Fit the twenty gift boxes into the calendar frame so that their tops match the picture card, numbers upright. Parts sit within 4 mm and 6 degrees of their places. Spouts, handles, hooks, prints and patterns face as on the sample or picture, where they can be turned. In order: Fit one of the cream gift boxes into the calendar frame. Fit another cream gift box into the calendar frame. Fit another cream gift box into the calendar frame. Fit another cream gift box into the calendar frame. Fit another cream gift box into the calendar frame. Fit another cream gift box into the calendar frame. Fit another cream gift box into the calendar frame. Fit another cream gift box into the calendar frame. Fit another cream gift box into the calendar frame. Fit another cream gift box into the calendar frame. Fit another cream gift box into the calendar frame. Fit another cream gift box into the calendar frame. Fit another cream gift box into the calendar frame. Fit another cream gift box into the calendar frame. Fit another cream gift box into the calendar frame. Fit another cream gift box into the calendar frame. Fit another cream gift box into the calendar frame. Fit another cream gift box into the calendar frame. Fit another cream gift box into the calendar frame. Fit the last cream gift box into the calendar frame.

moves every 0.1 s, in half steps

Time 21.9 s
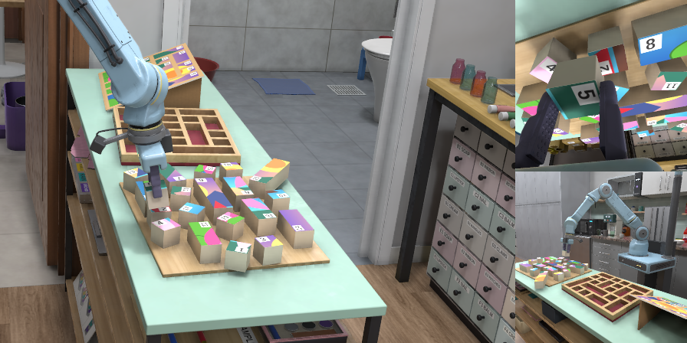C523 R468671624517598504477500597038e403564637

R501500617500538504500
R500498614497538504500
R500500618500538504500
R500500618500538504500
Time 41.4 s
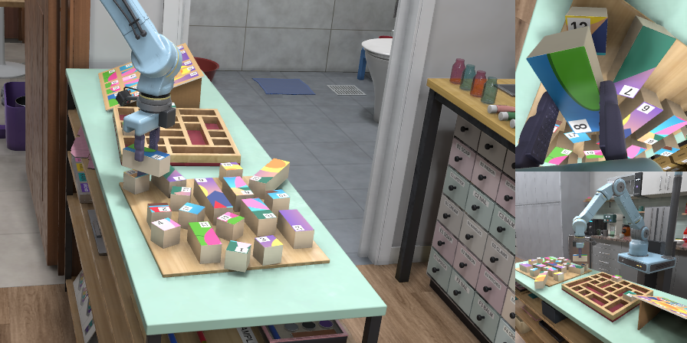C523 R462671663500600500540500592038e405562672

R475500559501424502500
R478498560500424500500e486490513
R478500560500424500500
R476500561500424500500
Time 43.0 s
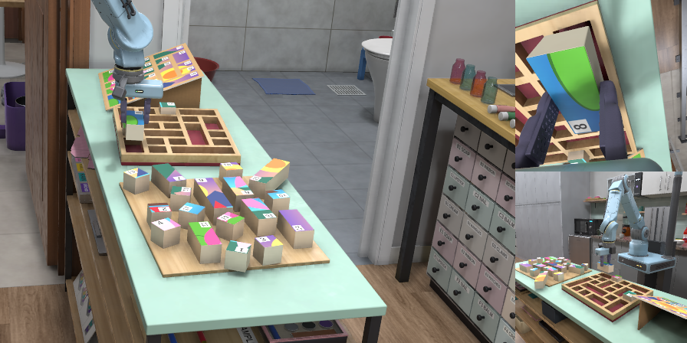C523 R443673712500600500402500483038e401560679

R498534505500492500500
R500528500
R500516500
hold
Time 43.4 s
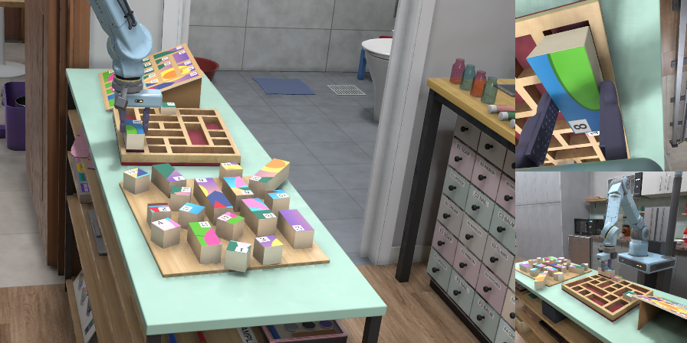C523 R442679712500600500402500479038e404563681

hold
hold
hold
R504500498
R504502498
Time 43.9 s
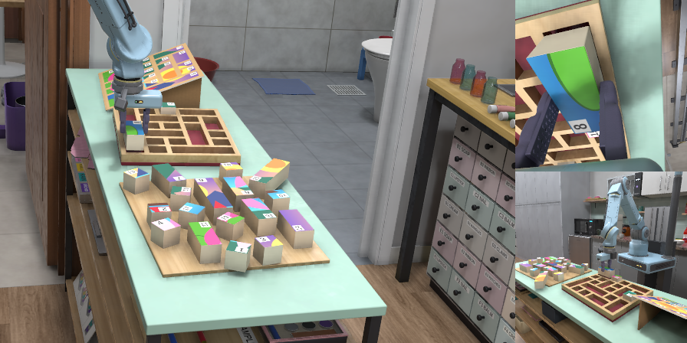C523 R443679712500600500402500479038e404563680

hold
R500502500
R500504500
R500508500
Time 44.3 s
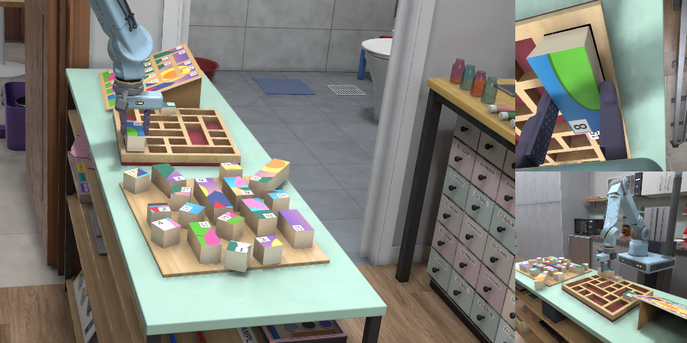C523 R443680712500600500402500479038e405564681

R500508500
R500510500
R500510500
R500510500
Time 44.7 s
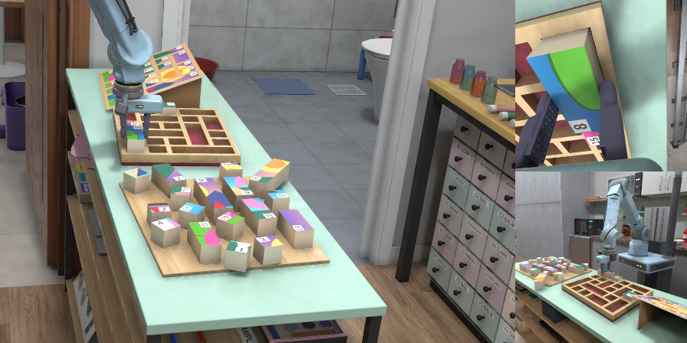C523 R443682712500600500402500479038e406565681

R500510500
R500510500
R500510500
R500508500500500500510
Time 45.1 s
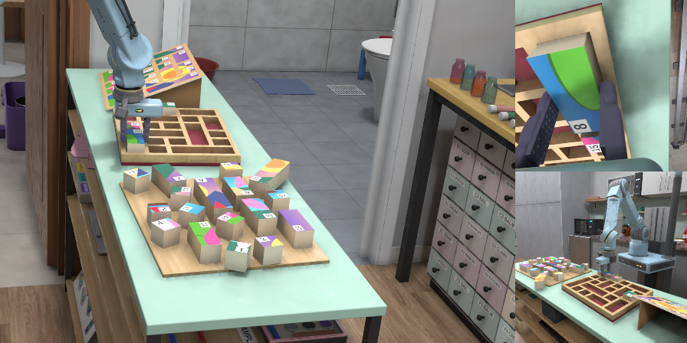C523 R443685712500600500402500479038e407567682

hold
hold
hold
hold
hold
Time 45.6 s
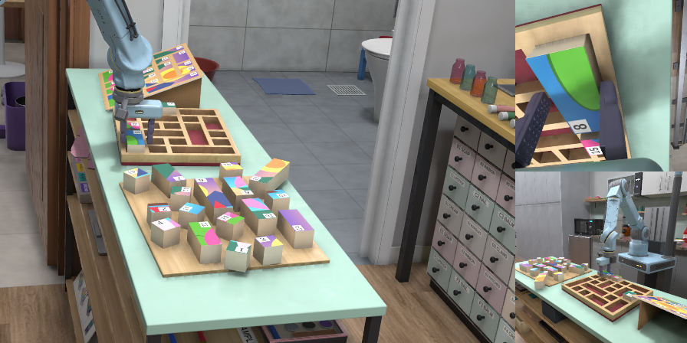C523 R443685712500600500402500479049e407567682

R500492500
R500482500
R500464496500502500500
R502448486500510500500
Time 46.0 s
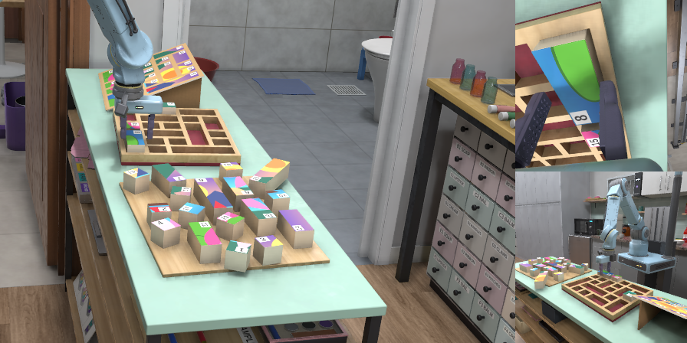C523 R443681712500600500402500480049e405564681

R507452459500526500500
R511468432500540500500
R515486408500556500500
R517494394500566500500
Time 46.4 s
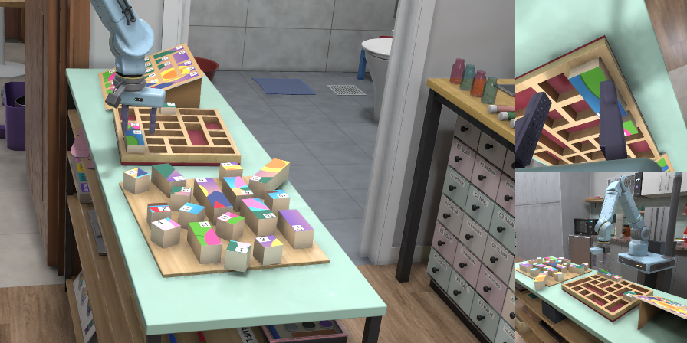C523 R445673698500600500400500508049e401559673

R519498384500570500500
R517502389500568500500
R515506404500560500500
R514512424500546500500
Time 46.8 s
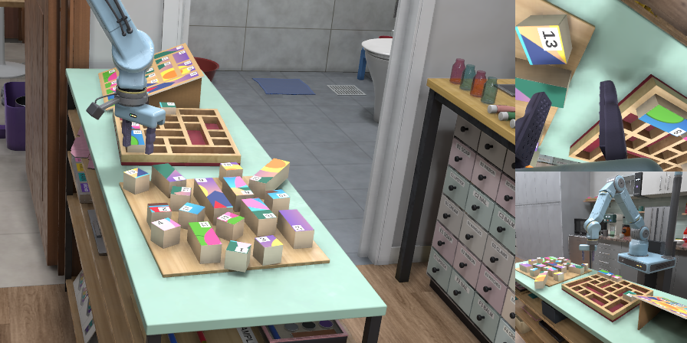C523 R450674675500600500417500556049e401558663

R509520451499530498500
R505528473499516498500
R501522493
R499514498
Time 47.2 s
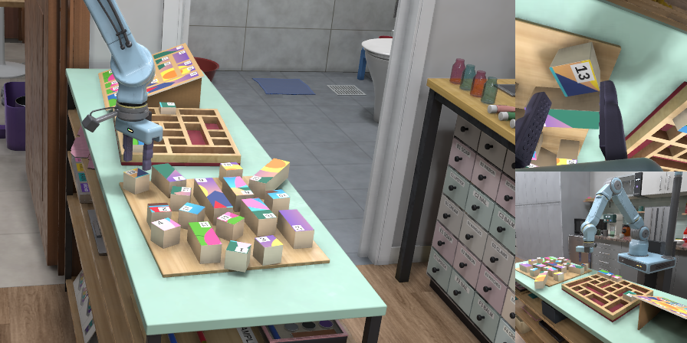C523 R451678668501600500426500567049e404561661

hold
hold
hold
R503504501499502503500
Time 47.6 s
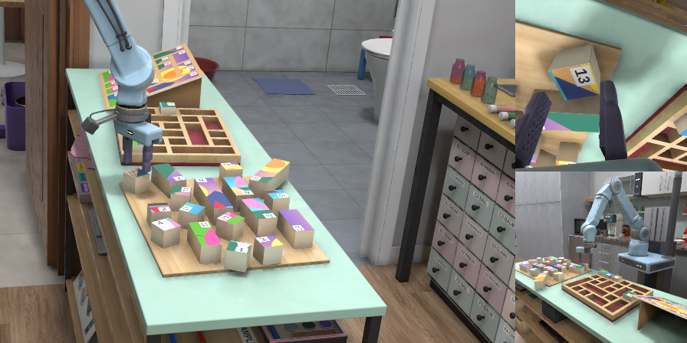C523 R451679667501600500426501567049e404561661

R504512500
R504518500
R502522499
R502522499
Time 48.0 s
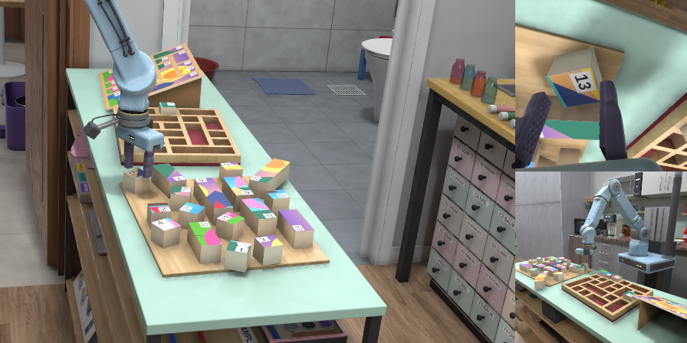C523 R451683667500600500427500568049e407564662

R502518499500500500492
R503510496
R503506496500500500489
hold
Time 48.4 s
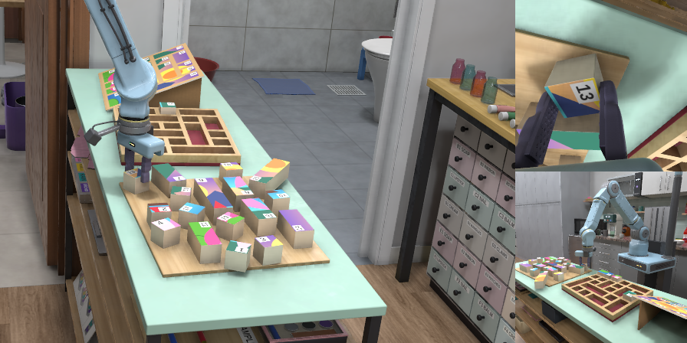C523 R452685667500600500427500568039e409565661

hold
hold
R500502500500500500494
hold
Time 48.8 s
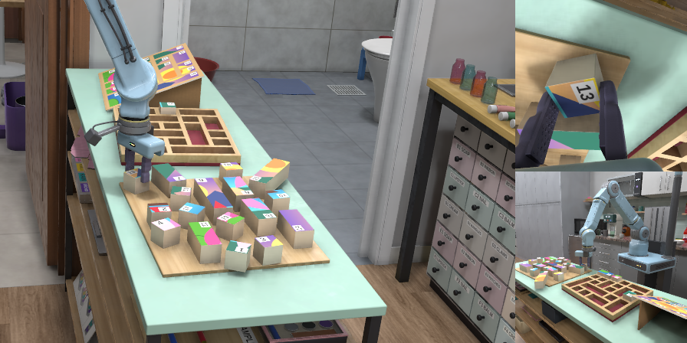C523 R452685667500600500427500568038e409565661

R500498500
R498492501
R498482501
R500460500
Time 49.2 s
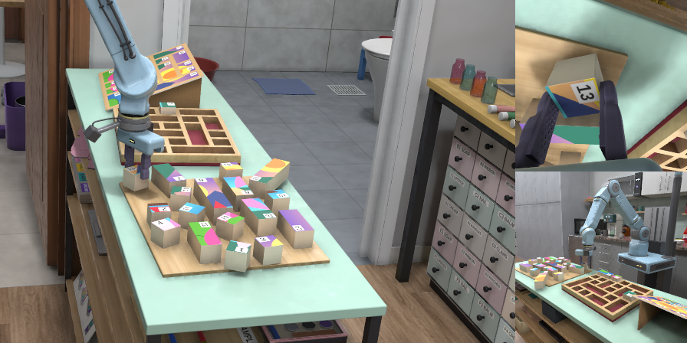C523 R452683667500600500427500568038e408564661

R503440501500502500500
R503440507500508500500
R508454516500516500500
R514474533500534500500
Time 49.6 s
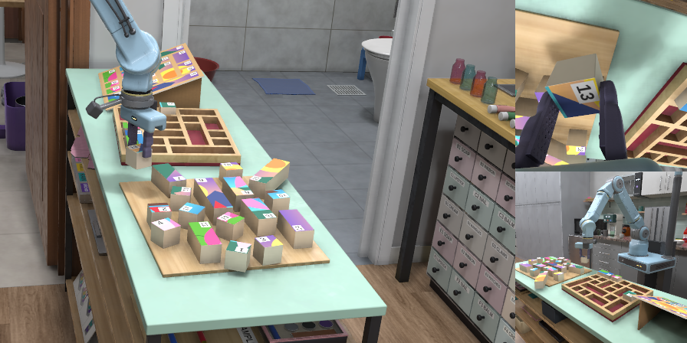C523 R453671669500600500434500575038e401558662

R520490550500554500500
R527500565500566500500
R531500569500574500500
R531500574500576500500
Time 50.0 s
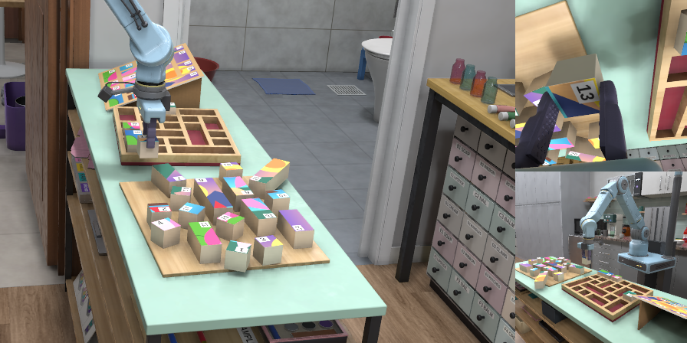C523 R459670683500600500480500598038e402560674

R531500574498578501500
R531500572498578501500
R531500574500578500500e504528576
R531500574499578498500
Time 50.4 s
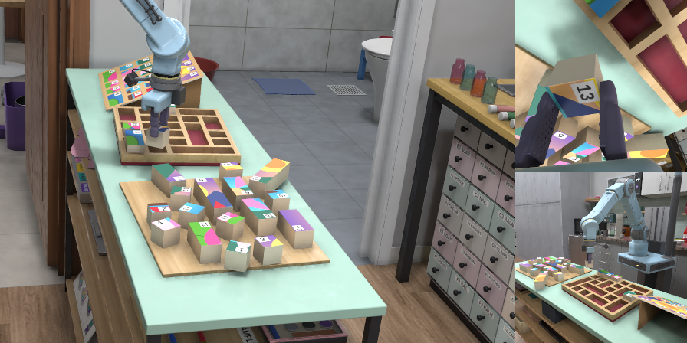C523 R465671700500600500538500593038e404566690

R532500575499578498500
R531500572500578500500
R530500570500576500500
R530502570500574500500
